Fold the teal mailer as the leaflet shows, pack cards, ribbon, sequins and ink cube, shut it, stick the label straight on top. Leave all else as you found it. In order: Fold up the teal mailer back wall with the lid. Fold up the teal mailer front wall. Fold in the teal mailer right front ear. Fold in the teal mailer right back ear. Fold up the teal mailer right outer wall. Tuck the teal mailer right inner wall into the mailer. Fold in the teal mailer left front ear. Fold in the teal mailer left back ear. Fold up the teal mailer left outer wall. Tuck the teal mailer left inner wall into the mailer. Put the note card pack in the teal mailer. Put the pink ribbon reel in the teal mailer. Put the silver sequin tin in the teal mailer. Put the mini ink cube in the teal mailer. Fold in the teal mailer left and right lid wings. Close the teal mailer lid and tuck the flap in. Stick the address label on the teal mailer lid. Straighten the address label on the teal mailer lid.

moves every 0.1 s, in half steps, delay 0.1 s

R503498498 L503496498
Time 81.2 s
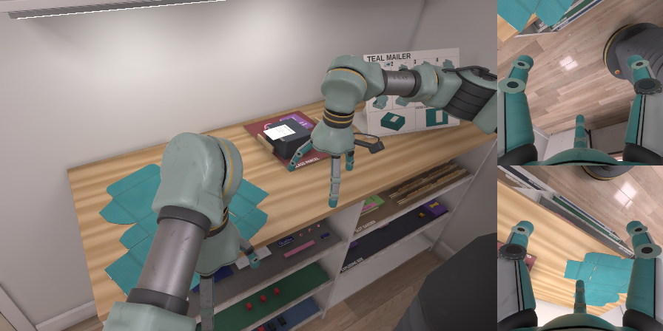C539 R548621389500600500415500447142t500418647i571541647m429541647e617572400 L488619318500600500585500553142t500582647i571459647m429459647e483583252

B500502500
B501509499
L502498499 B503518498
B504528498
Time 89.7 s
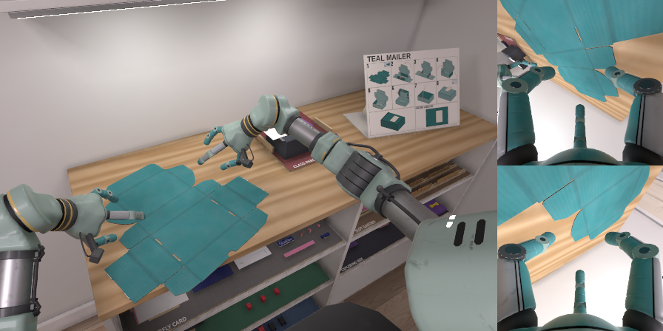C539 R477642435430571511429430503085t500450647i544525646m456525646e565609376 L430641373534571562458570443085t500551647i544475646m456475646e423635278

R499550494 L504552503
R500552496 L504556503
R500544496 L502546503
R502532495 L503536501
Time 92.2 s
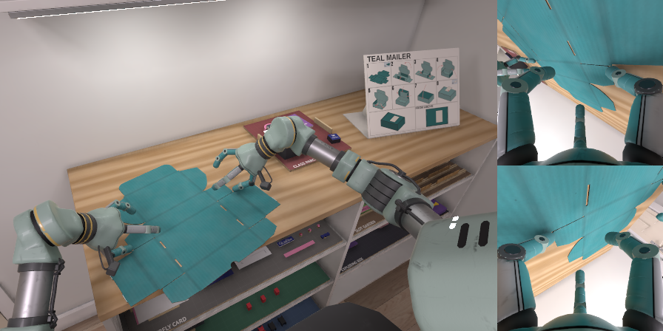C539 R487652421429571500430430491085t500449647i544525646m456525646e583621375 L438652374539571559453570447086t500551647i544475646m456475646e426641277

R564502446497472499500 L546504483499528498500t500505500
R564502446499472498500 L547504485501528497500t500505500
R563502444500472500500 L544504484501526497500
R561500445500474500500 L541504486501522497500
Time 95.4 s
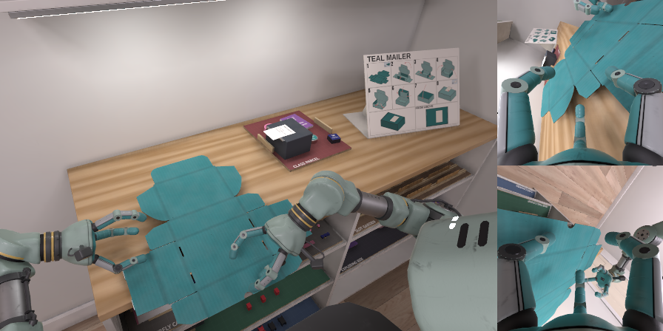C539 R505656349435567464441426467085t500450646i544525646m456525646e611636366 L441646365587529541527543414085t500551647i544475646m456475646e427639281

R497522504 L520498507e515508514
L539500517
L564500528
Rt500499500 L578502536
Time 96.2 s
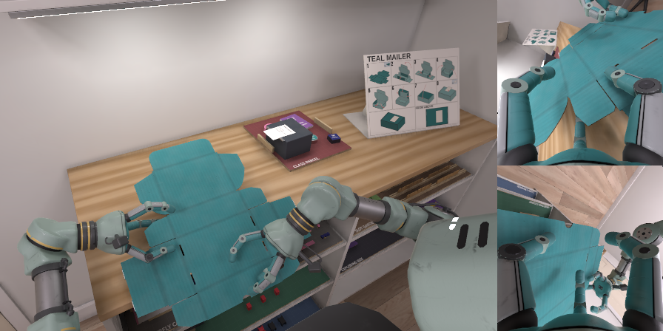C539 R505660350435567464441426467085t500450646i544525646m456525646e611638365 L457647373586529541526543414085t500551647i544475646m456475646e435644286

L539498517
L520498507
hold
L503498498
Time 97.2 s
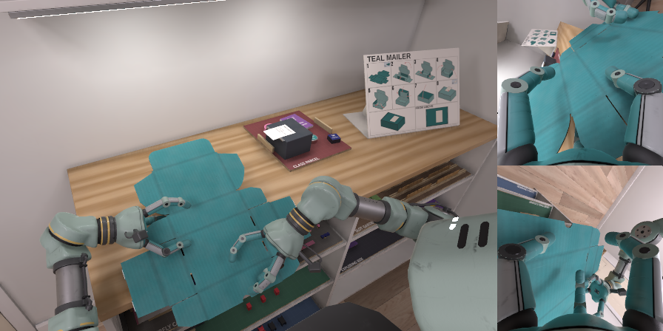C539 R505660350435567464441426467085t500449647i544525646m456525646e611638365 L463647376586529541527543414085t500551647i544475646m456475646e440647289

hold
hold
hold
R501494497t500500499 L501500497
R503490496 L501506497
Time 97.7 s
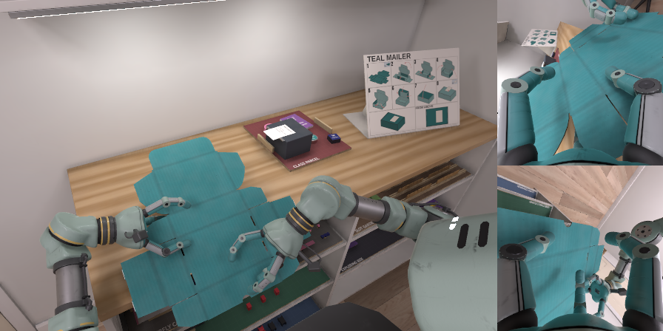C539 R505660350435567464441426467085t500449647i544525646m456525646e610638365 L463647376586529541527543414085t500551647i544475646m456475646e440647289

R502484495 L501512497
R503482494 L501516497
R502478492 L501520497
R503478494 L501522497
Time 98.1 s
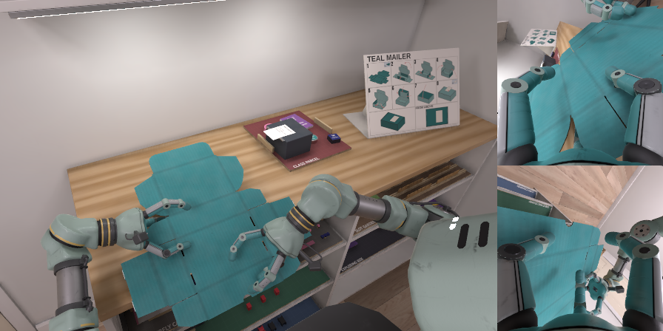C539 R505659350435567464441426467085t500449646i544525646m456525646e610638365 L463649376586529541527543414085t500551647i544475646m456475646e440647288

R503476494 L501522497
R502476495 L501520497501500502500
R500468491t500501500 L503514496509504504500
R498462485499502503500 L504510495519506510500
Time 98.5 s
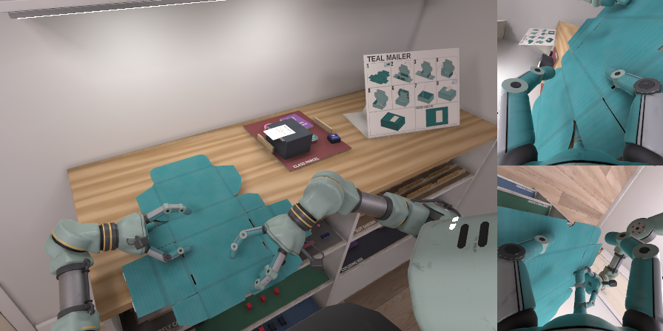C539 R505655349435567464441426467085t500449646i544525646m456525646e610636366 L463653376586529541527543414085t500551647i544475646m456475646e440648288

R501464477500508512500 L508506493526508513500t500500499
R505470468498518522500 L508502491530510517500e505506497
R510480460495528532500 L510500490535512522500m502500500
R512484456492536543500 L512498489539514524500t500503500m504500500
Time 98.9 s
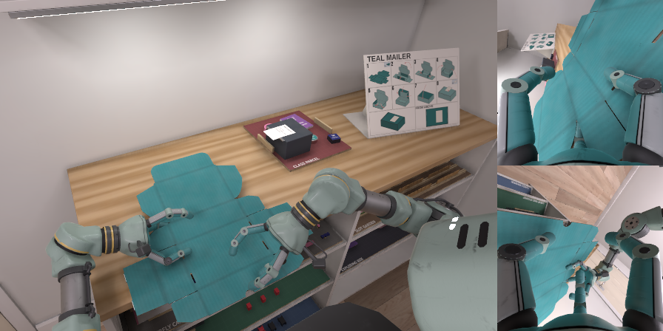C539 R505650346431564466444423470085t500450646i544525646m456525646e611637365 L464654375586529541521553418085t500548646i544475646m453475646e441649287

R515488453487540551500 L513494486548518528500
R514490451485538554500 L514490480556520530500t500506501m506499500
R512496452486536556500t500499500e563610355 L515488478563524534500t500508501
R508506457488534557500e542622327 L517488477566524536500t500510501m506499500
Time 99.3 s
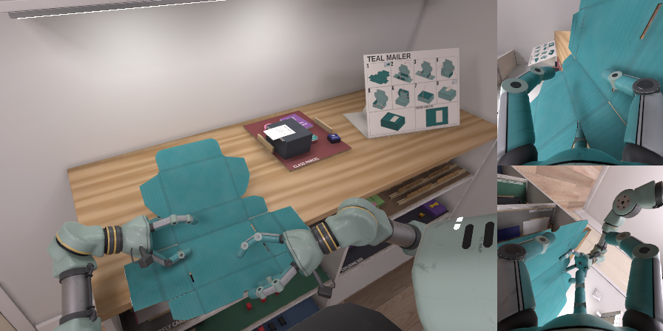C539 R506648340412543479459410484085t500450646i544525646m456525646e623649352 L466653374586531541507572431083t500545646i544475646m453476646e440650285

R505522465495534556500e527620308 L516492475566526536500t500511501m506498500
R500536472500532553500e521596314 L516496475563526534500t500511500m506498500
R499544478502530549500e520562344 L512500477555522529500t500512500
R493546483503528546500e518530398 L511502482543518524500t500512500
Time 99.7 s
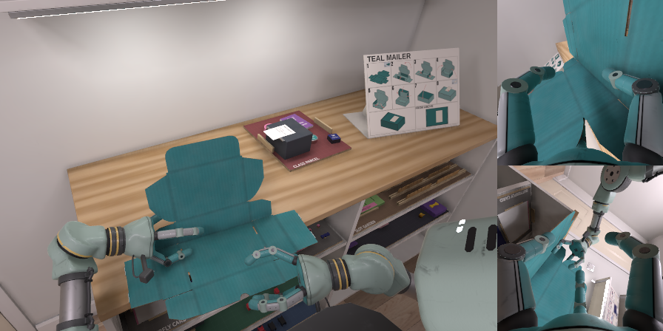C539 R507649334401514494487401493085t500449646i544525646m456525646e629667325 L469651370585533541485590459082t500547647i544475646m457475646e439652282

R482538505503522537500e503512461 L505504488528512514500t500512500
R470526528500516525500e485504513 L502506495m501499500
R464512546e471502542 Lt500513499
R464504546e466500546 Lm500499500
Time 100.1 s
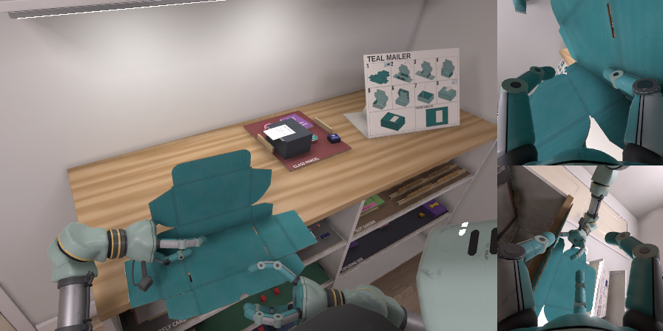C539 R505655334401492506508401492085t500449646i544525646m456525646e631671314 L470650368585534540473594477082t500548647i544475646m459474647e438652280

R474500531e476500534 Lt500513499m499500500
R487498517e486500520 Lt500514499
Re495500507
Lm499500500
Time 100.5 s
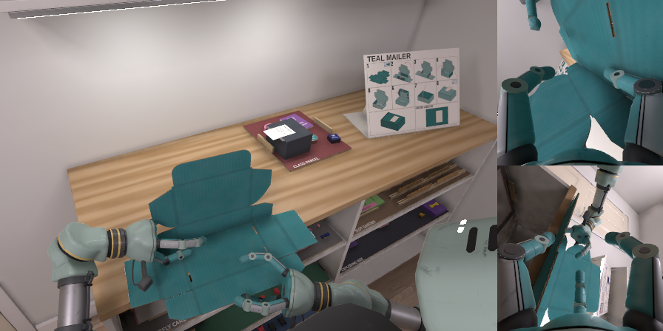C539 R500656340401490508510401493085t500449646i544525646m456525646e626670320 L470650368585534540473594478083t500549646i544475646m458474647e438652280

R499498498501500502500 Lt500514499
R499498498 Lm499500500
Lt500515499m499500500
Lt500515500m499500501
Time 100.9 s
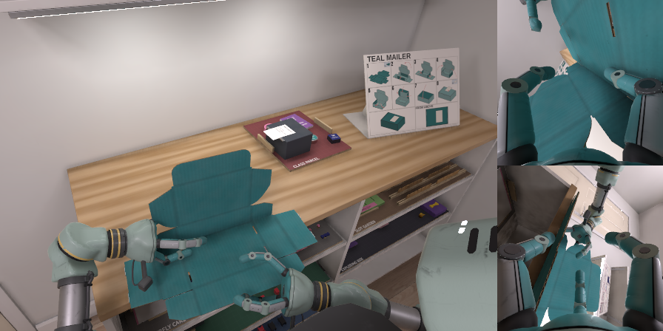C539 R500656341401489509510401492085t500449646i544525646m456525646e626670320 L471650368585534540473594478084t500549646i544475646m457475647e438652280

Lm499500501
R493490495
R485476486500498500500 Lt500516500
R482458485
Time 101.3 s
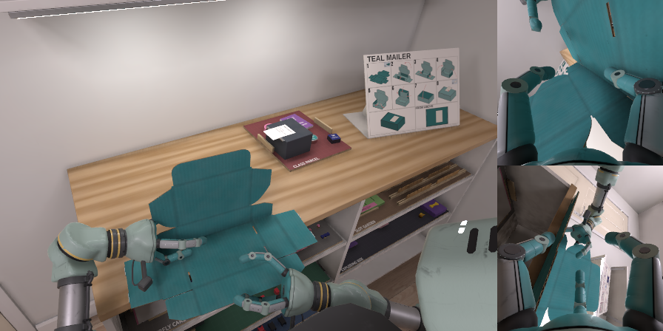C539 R500656341401489509510401492085t500449646i544525646m456525646e626670320 L470650368585534540473594479085t500549646i544475646m456474647e438652280

R488442491 Lt500516499m500500499
R493434508t500501500
R497432523 Lt500517499
R490436535501500497500t500505500
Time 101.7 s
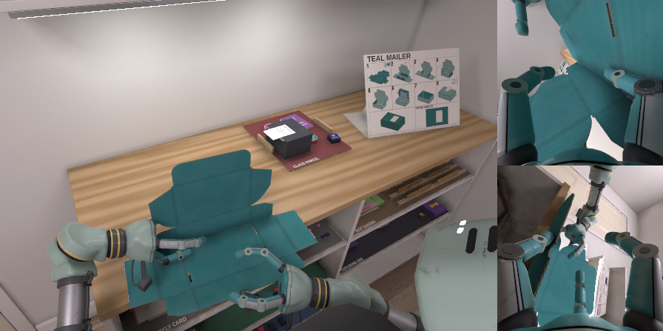C539 R498649339401490508510401493087t500446646i544525646m456525646e620676313 L470650368585533540473594479084t500549646i544475646m456475647e438652280

R483444547500500491500t500506500
R474454551500498479500t500507500e443490578
R466466554499496466500t500507500e429482595
R460478550500492454500t500506500e424466614
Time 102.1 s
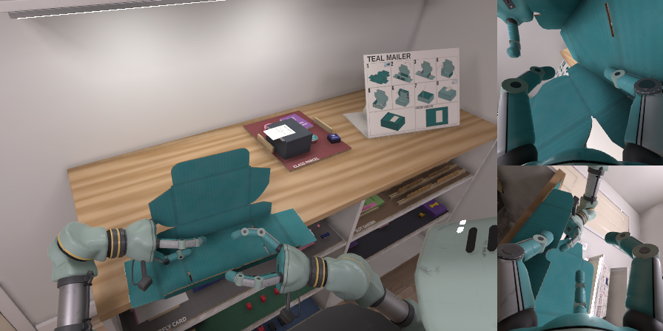C539 R496641344401492507507401493087t500447646i544525646m456525646e612676319 L470650368585534540473594479085t500549646i544475646m456475646e438652280

R456488548497492446500e421446629 Lm501501500
R456496543499490441500e425426641 Lt500517499
R455504539500490438500e428410641
R458512535501490440500t500500501e433402630
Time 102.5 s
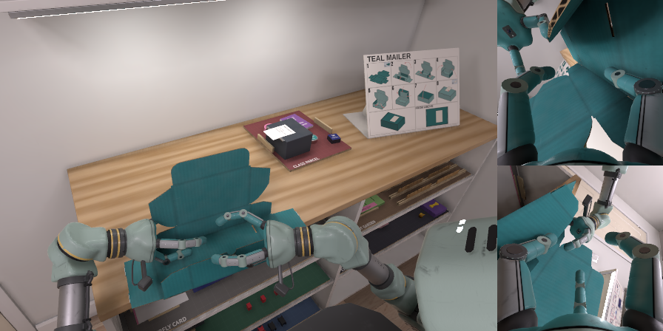C539 R490638352401516503484401494083t500453646i544525646m456525646e601670338 L470650368585533540473594479085t500549646i544475646m456475646e438652280

R461516529501492444500t500499500
R467518523501492449500t500497500 Lm502500500
R471518518503494452500
R475520516502494460500t500496500
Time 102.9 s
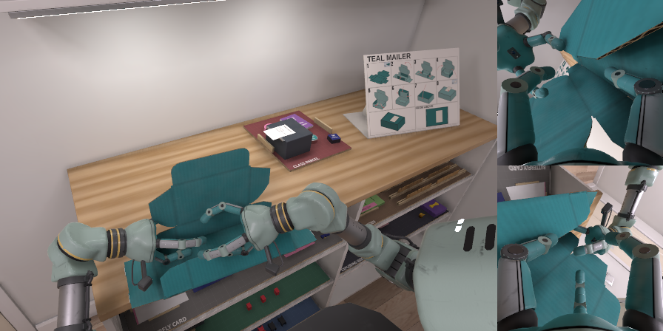C539 R483642357413548497452413492082t500453647i544525646m456525646e590655356 L470650368585533540473594479085t500549646i544475646m456475646e438652280

R480524518502496471500t500495500
R484530520
R487534519t500493501
R490532515t500490501 L502510499498500501500
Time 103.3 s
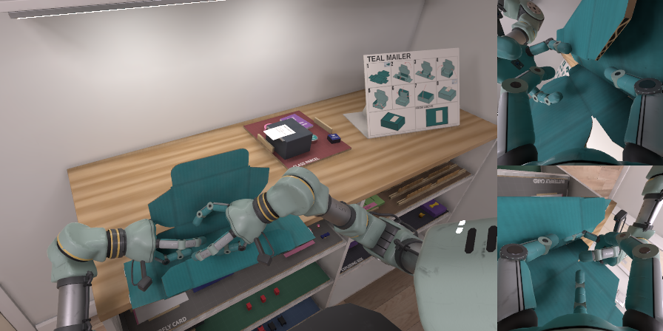C539 R480645359423563495437423490081t500455646i544525646m456525646e584646363 L470650368585533540473594480084t500549646i544475646m456475646e438652280

Rt500488502 L503510498
Rt500484502
Rt500481503 Lt500515499
R491512505t500478503
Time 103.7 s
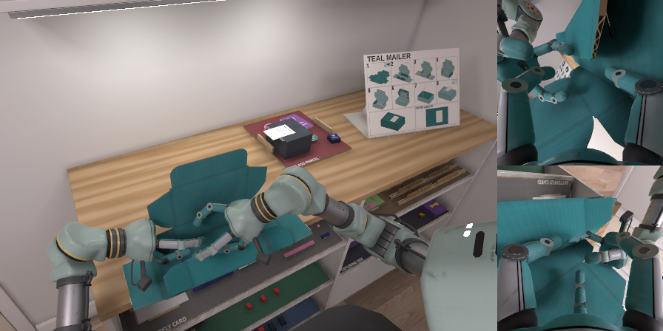C539 R480647361424565495435424490078t500460644i544525646m456525646e583646363 L470650368585534541472594480085t500550646i544475646m456475646e438652280

R496502500t500476503
R500492491t500474502
R505482481t500474501
R516474468499498507500t500475500
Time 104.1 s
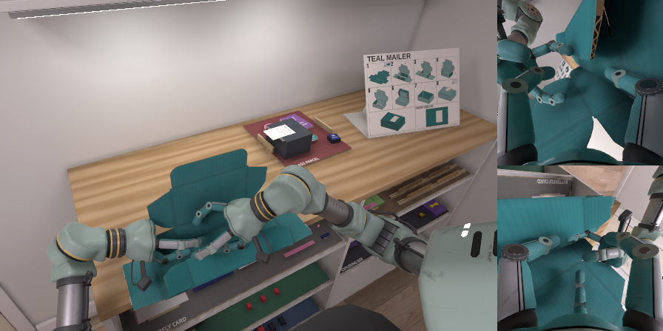C539 R480646360424565496435424490081t500456646i544525646m456525646e583645364 L470650368585534541472594480085t500550646i544475646m456475646e438652280

R530470456498498513500t500478499 Lt500515500
R543474450495496524500 Lm501500501
R554482445495496535500t500497499
R558494444493496536500t500503500
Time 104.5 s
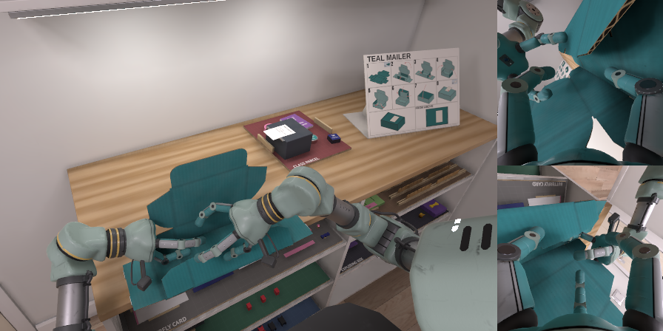C539 R483641355421561495439421490096t500432646i544525646m456525646e586647363 L470650368585534540472594480084t500550646i544475646m457474647e438652280

R558508444495498528500t500508500 Lm501501500
R545514454t500514501 Lt500515500
Rt500513500
R512506484t500509500
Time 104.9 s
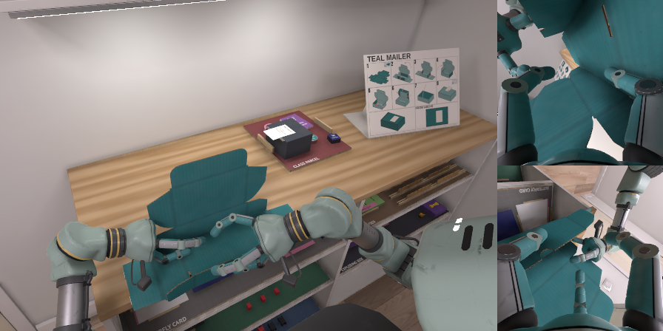C539 R491641348413549492452413492093t500437646i544525646m456525646e597658353 L470650368585534540472594480084t500550646i544475646m457475647e438652280

Lm500501499
Rt500502500
hold
hold
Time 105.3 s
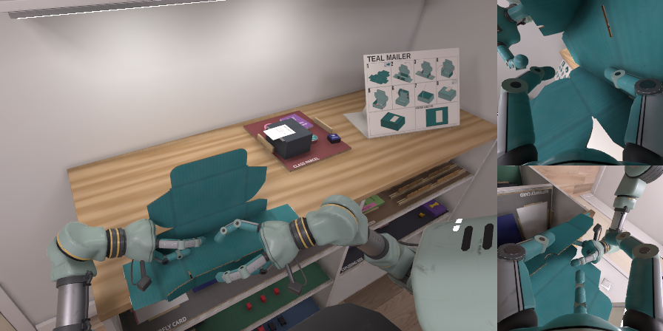C539 R493643345412547492453412492085t500449646i544525646m456525646e599659352 L470650368585534540472594480084t500549646i544475646m456475646e438652280

Lm501500500
hold
R500500500
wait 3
R520502512497494502500 Lm501499500
R544504526491490505500e559492494 Lt500514500
R572506542488484507500e592486487
R589506551484482509500e603480483
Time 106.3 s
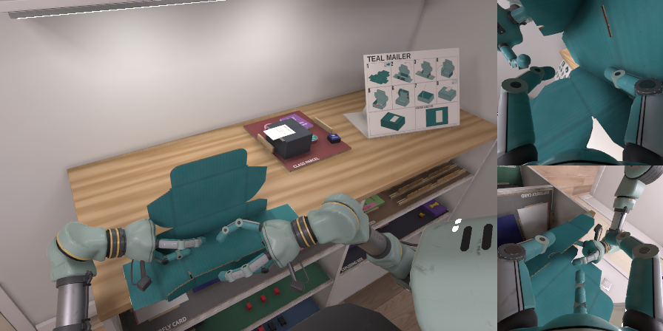C539 R495643347412547490454412492085t500449646i544525646m456525646e602659351 L470650368585534540472594480084t500549646i544475646m456475646e438652280

R596508556486484508500 Lt500515500
R597512558488488507500
R595514554
R590516550
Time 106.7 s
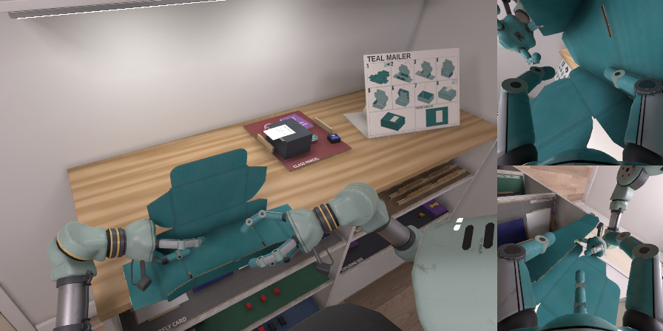C539 R507644354412543479458410495085t500449646i544525646m456525646e618656348 L470650368585534540472594480084t500549646i544475646m456475646e438652280

R585516544 Lm500500501
R571514540
R546506545500498500500
R520496551
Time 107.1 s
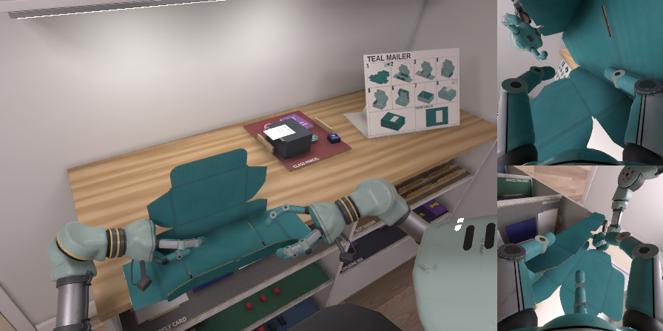C539 R523647363412541477459409496085t500449646i544525646m456525646e631652344 L470650368585534540472594480085t500549646i544475646m456474647e438652280

R493488557500494500500
R472484557503490501500 Lm501501499
R454484549503488501500
R444484539503486501500
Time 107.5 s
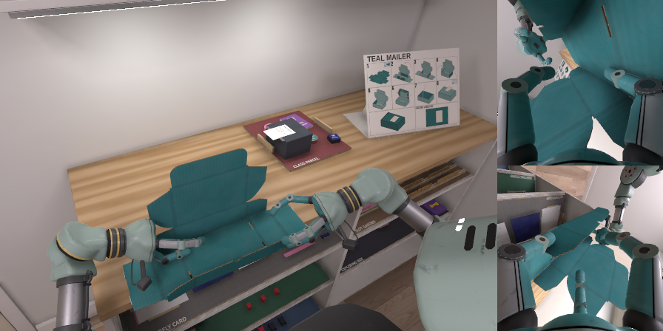C539 R525647370412540475459409496085t500449646i544525646m456525646e629649348 L470650368585534540472594480085t500549646i544475646m456474647e438652280

R434484521503486501500
R431486504502486499500
R432488485503486501500
R438490468503488501500
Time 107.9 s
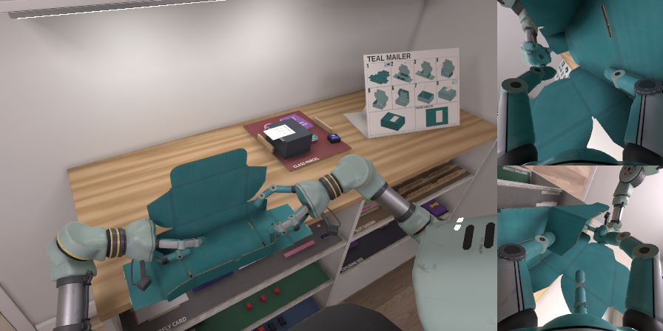C539 R516645376414540469460409492085t500449646i544525646m456525646e618647356 L470650368585534540472594480084t500549646i544475646m456475646e438652280

R447496454503488501500
R457500444503488501500
R469504442503488501500
R482508444501490502500
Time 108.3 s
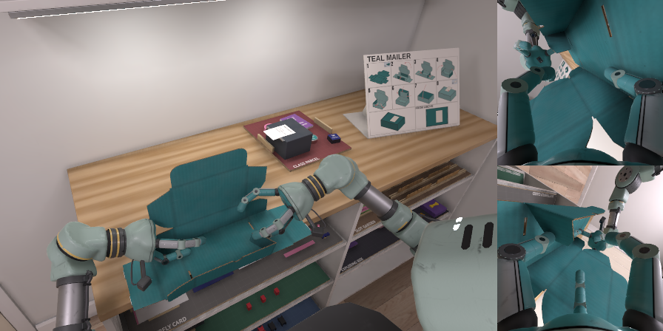C539 R506644370417541462461409487085t500449646i544525646m456525646e610648358 L470650368585534540472594480084t500549646i544475646m456475646e438652280

R491506459500492500500
R497502479
R503494510
R511490535
